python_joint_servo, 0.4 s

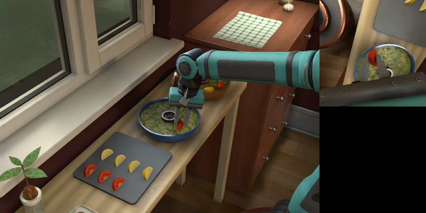R joints -3 -17 125 6 67 47, 486 44 94, 9 10 -99, 71 69 14, 21. Camera -127 819 885, 54 -59 -60, -73 -68 0
arm.servo_j([-0.054, -0.299, 2.182, 0.103, 1.161, 0.820])
arm.gripper.move(0.021)

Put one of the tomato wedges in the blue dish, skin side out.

arm.servo_j([0.046, -0.283, 2.211, 0.041, 1.094, 1.289])
arm.gripper.move(0.019)
